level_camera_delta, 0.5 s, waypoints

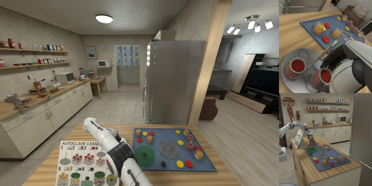R -242 729 612, 0 100 0, 96 0 27, 45, tips 22 33 176, 34 100 178, 9 100 178, -15 61 79, -31 59 72. Base. Camera 819, 0 37 93, 100 0 0

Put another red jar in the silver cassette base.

R501499502500500500485t501524494i498489498m499487496r500500500l501500500 B500500500
